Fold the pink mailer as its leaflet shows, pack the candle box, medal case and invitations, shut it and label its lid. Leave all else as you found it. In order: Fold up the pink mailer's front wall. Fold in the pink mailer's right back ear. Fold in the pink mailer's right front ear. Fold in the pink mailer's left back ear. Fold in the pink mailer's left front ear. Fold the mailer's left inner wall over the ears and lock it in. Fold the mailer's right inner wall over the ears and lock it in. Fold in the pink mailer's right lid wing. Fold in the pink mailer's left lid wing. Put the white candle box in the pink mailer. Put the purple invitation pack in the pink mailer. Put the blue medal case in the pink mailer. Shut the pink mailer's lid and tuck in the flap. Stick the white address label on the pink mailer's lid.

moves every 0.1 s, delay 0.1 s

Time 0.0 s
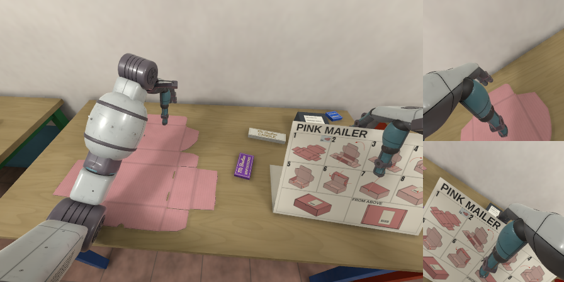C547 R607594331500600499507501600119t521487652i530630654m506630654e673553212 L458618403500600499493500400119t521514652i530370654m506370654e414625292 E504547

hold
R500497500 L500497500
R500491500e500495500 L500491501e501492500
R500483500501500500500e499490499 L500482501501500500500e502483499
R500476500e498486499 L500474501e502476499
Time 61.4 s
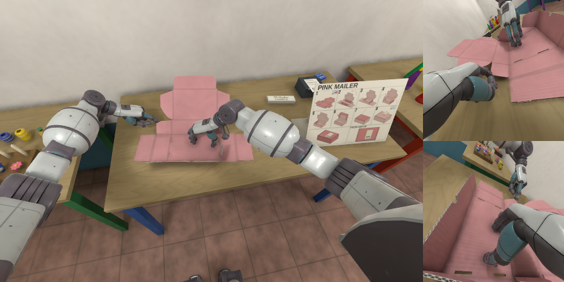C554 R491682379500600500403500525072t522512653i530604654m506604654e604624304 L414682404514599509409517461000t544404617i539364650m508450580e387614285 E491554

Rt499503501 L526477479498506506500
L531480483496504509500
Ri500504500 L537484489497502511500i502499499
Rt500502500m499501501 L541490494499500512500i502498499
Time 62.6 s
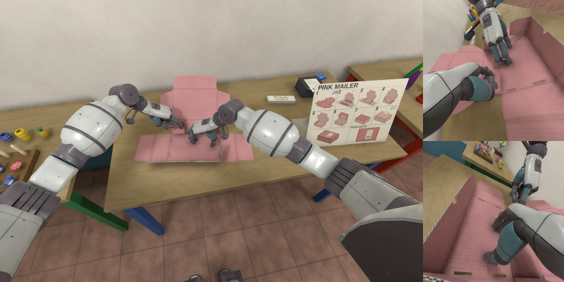C554 R491682379500600500403500525069t522514653i530606654m506601654e604624304 L443671394492599508405495468000t544404617i542361648m508450580e384615280 E491554

Rt500501500i500497500 L453477477490500497500i499503501
Rm500502500 L452485472487500496500
Rt500501500 L453493465487500495500
Ri500498501 L456500460489499496500
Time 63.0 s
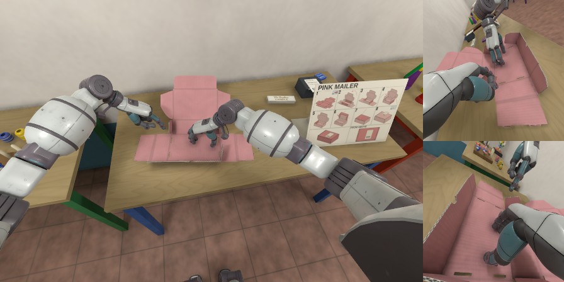C554 R491682379500600500403500525070t522513653i530606654m506602654e604624304 L425660383496600496405495469000t544404617i540363649m508450580e373609274 E491554

Rt500500501 L462509454492499498500
L469517452
L478525451
Ri500499500 L487528453
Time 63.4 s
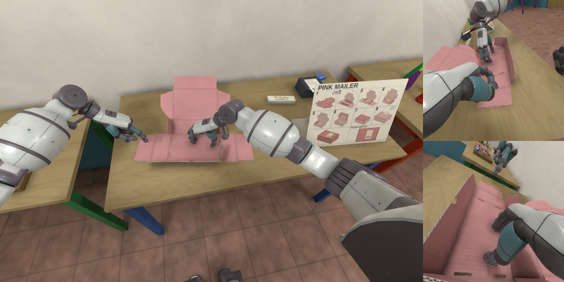C554 R491682379500600500403500525070t522513653i530605655m506603654e604624304 L409663364499599486405495468000t544404617i540364649m508450580e362607259 E491554

Rt500499500 L498531456
L509530464
L522519484e501504489
L530503507
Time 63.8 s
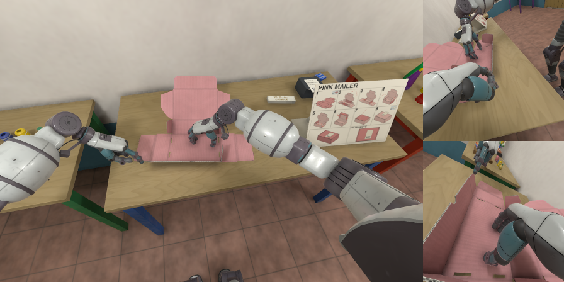C554 R491682379500600500403500525071t521513653i530605654m506603654e604624304 L408675345499599485405495468000t544404617i540364649m508450580e357608241 E491554

L526491527
L519490536
L520489537
L527491533499500500500
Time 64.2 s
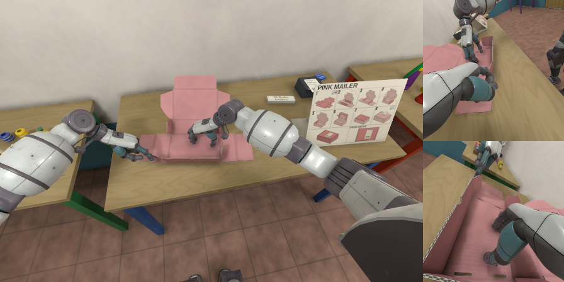C554 R491682379500600500403500525071t522513653i530605654m506603654e604624305 L418673352499599485405495469000t544404617i540365650m508450580e361611250 E491554

L536495526495501503500
L541498519491502505500
L543503508490502506500i499498499
L541508496491501505500
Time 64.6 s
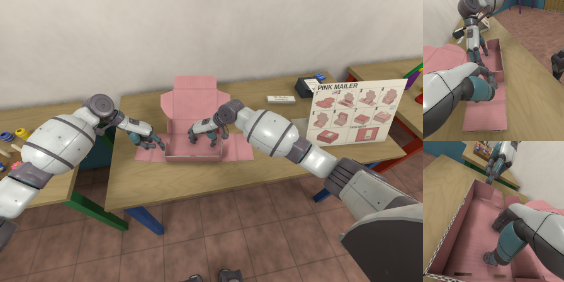C554 R491682379500600500403500525071t521513653i530605654m506603654e604624305 L432670363496598478405490471000t544404617i540365650m508450580e371614266 E491554

L534514482i500497499
L524515478
L504502500
L486485529503500498500
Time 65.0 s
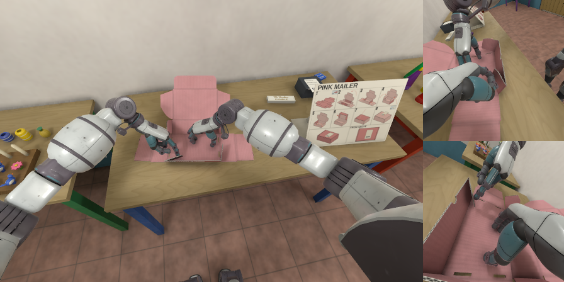C554 R491682379500600500403500525071t522513653i530605654m506603654e604624304 L446675356491595471405483473000t544404617i539363649m508450580e377617269 E491554

L474478539510499494500i501501500
L467482531515500491500
L456482521515503491500
L447480515513506493500
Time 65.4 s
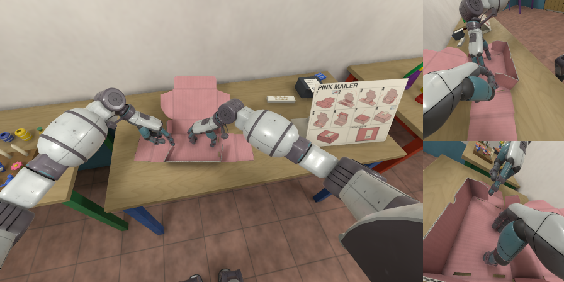C554 R491682379500600500403500525071t522513653i531605654m506603654e604624304 L437667368498598483405493471000t544404617i540363649m508450580e374614269 E491554

L443481514511507493500i500501501
L443486515509508491500
L444496517507509487500
L446506518504510484500
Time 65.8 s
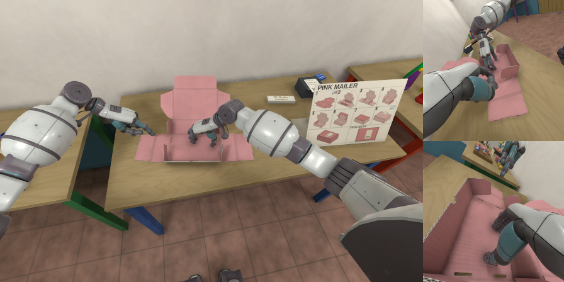C554 R491682379500600500403500525071t521513653i530605654m506603654e604624305 L415659375510600500402509481000t544404617i540364650m508450580e368610266 E491554

L464509514502507488500
L486505508
hold
hold
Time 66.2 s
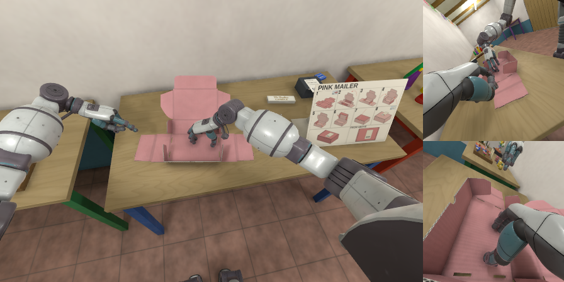C554 R491682379500600500403500525071t522512653i530605654m506603654e605624304 L400661379527596503404527491000t544404617i540364650m508450580e371608271 E491554

hold
hold
L500503502
L501504501
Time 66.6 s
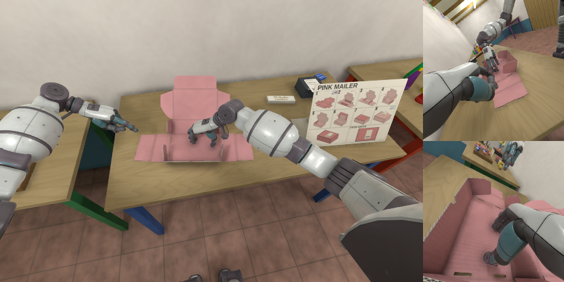C554 R491682379500600500403500525071t522513653i530605654m506603654e604624304 L400660380526597503404526491000t544404617i540364650m508450580e370608272 E491554

L501505501
L501504501
hold
hold
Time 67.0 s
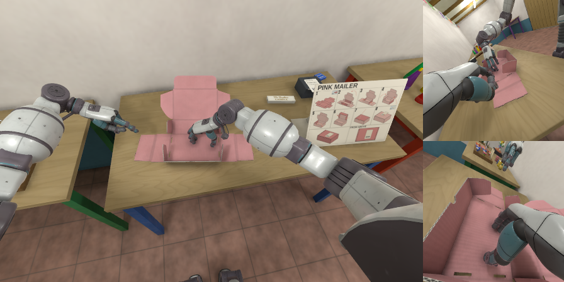C554 R491682379500600500403500525071t522513653i530605654m506603654e604624304 L400661379525597503404526491000t544404617i540364650m508450580e370609271 E491554

hold
Lt500502502i499500500
Lt498520520i494501501m500499502
Lt492551535i489503502m500498506
Lt486582534i488505503m501498509
Lt484579517i488505502
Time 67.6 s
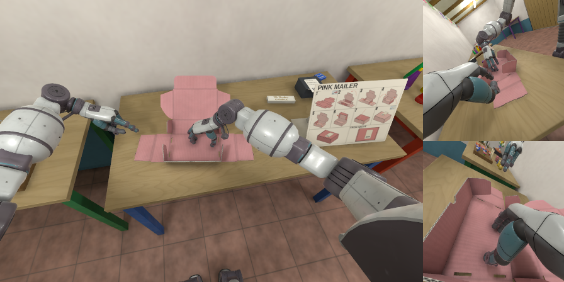C554 R491682379500600500403500525071t522513653i530605654m506603654e604624304 L400661379525597503404526491000t542424638i534365651m508449583e370609271 E491554

Lt485559501i492504501m500498506
Lt490533494m500497504
Lm500498503
Lt498507498
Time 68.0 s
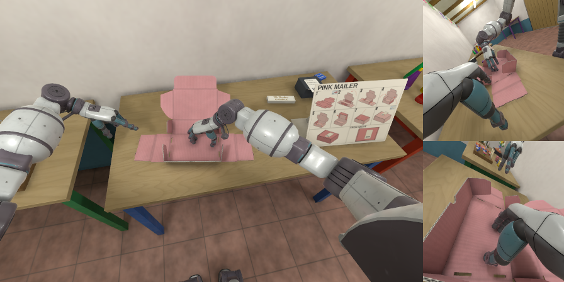C554 R491682379500600500403500525071t522513653i530605654m506603654e604624304 L400661379525597503404526491078t524507654i522370653m508447591e370609271 E491554

L503504501t499495501i499503501
L510508501t499489502i499506502e500502499
L515512501t500486501i500509502
L517512501t500488500i500511501
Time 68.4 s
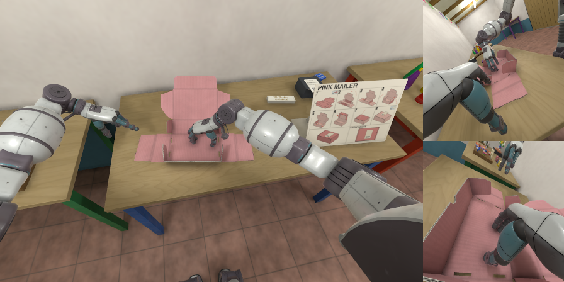C554 R491682379500600500403500525071t522513653i530605654m506603654e604624304 L402662379525597503404526491077t521507653i521373654m509446593e371609271 E491554

L517512501t500490500i500511500
L517512500500500501500t500491500i500510500
L516512500t500492499i500509500
L516511501t501490492i500510496
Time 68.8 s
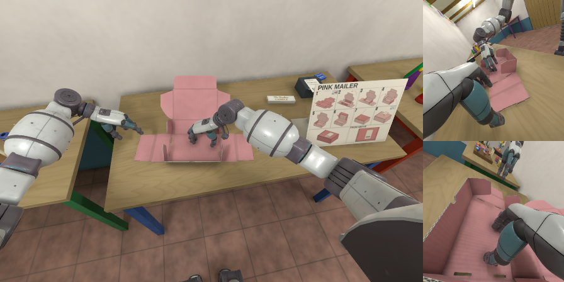C554 R491682379500600500403500525071t522513653i530605654m506603654e604624304 L409667379525597503404525491056t521493654i521388655m509446593e373612270 E491554

L514513501t501490486i500510491
L512514501t500496493i500505493
L509515501t499502500i501504492
L506516502t500499497i501503494
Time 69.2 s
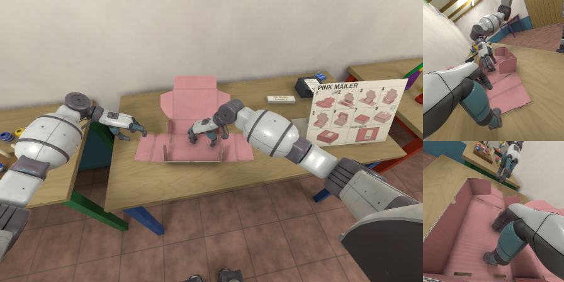C554 R491682379500600500403500525071t522513653i530605654m506603654e604624304 L415671378524597503403524491037t522481643i522401647m509446593e375615270 E491554

L504516502i501503494
L502516502i500500498
L501513501
hold
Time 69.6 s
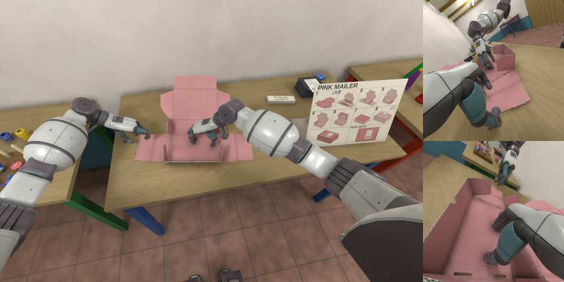C554 R491682379500600500403500525071t522513653i530605654m506603654e604624304 L417677378525597503404525491035t523480640i523404641m509446593e377617270 E491554

hold
hold
L500502502
L500504502
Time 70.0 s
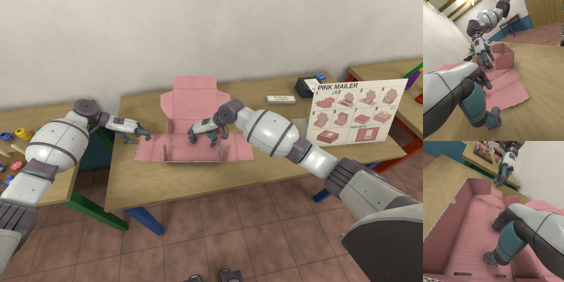C554 R491682379500600500403500525071t522513653i530605654m506603654e604624304 L417679378524597503404525491035t523480640i523403641m509446593e378617270 E491554

L501511501
L502518501
L502521501
L501517502
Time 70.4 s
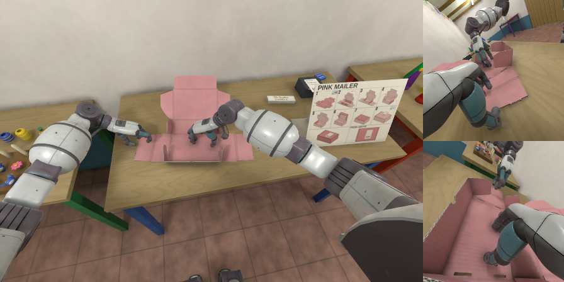C554 R491682379500600500403500525071t522513653i530605654m506603654e604624304 L418683378525597503404525491035t523480640i523403641m509446593e379618271 E491554

L499510501
L500507501t500502501
hold
L501506502499500500500t501503502
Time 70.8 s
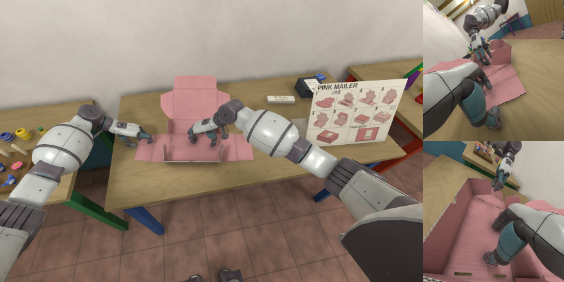C554 R491682380500600500403500525071t521513653i530606654m506603654e604624305 L418686379524597503403524490033t523478638i523403641m509446593e380619272 E491554

Lt500504502
Lt500504503
L501506501t500504503
L505505501t500505503
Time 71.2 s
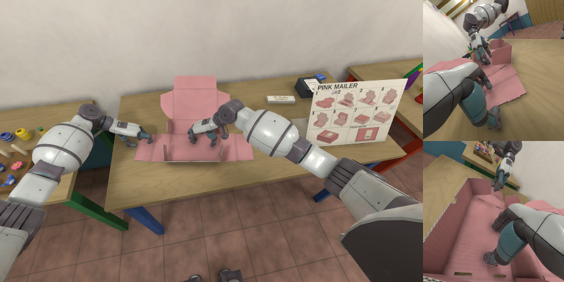C554 R491682379500600500403500525071t521513653i530606654m506603654e604624305 L418686379523597503403523490033t523478639i523403641m509446593e380619272 E491554

L510504501
L513505501t500504502
L512506502t500502502
L508506501
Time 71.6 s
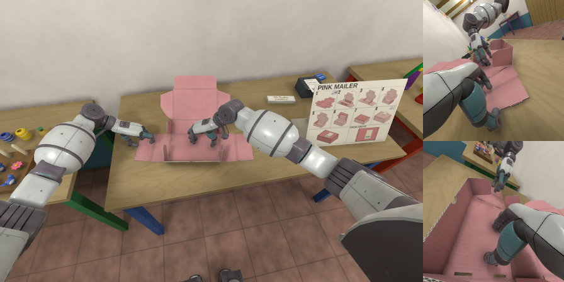C554 R491682379500600500403500525071t521513653i530606654m506603654e604624305 L421685379522597503403523490037t522482640i523403641m509446593e381619271 E491554

Lt501500501
Lt501498500
hold
L504507501t502497500
L504503501500501495500t502497499
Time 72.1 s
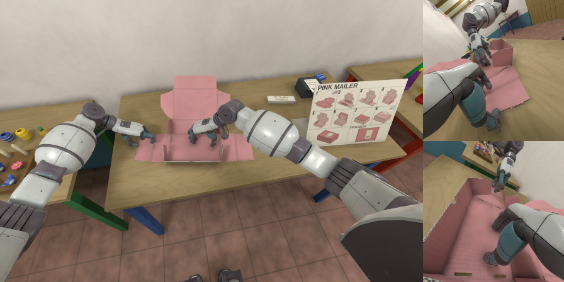C554 R491682379500600500403500525071t521513653i530605654m506603654e604624305 L421685379522598503403522490038t522483641i523403641m509446593e381619271 E491554

L503499501500501491500t502496499e502502500
R503516499 L502495501500500488500
L502490501501500487500t502495498
L502485501501500486500t502494498
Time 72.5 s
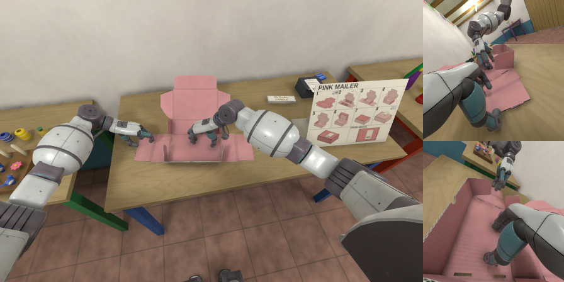C554 R491682379500600500403500525071t521513653i530605654m506603654e605624304 L421682378532595503406533491038t523483642i523403641m509446593e381620270 E491554

L503482501501500485500t501493497
L506479501500500486500t501493497
L509478501500501489500
L508486501500501493500
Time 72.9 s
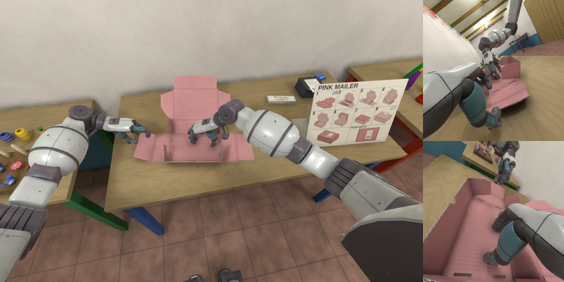C554 R492682379500600500403500525071t521512653i530605654m506603654e605624304 L422673378549587505413549491034t524479640i523403641m509446593e382620270 E491554

L505496501
hold
Lt500499500
L503500501
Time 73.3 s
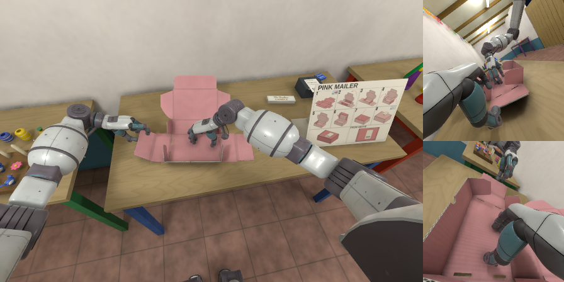C554 R491682379500600500403500525071t521513653i530605654m506603654e605624304 L423670378552585505415552492033t523478639i523403641m509446593e382621271 E491554

L509488501500500497500t500499500
L517474501500500495500
L524468501500500496500t501499500e497501494
L530469501500500497500e498501495
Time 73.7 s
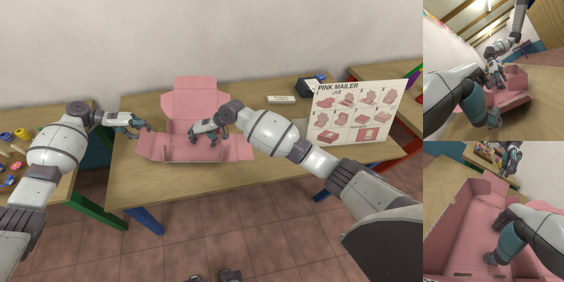C554 R491682379500600500403500525071t521513653i530605654m506603654e605624304 L427662378555583506417555492034t523479639i523403641m509446593e382621269 E491554

L534473501t501499501e501502497
L537477501
L541482502499500500500t500500501
L543486502499500501500
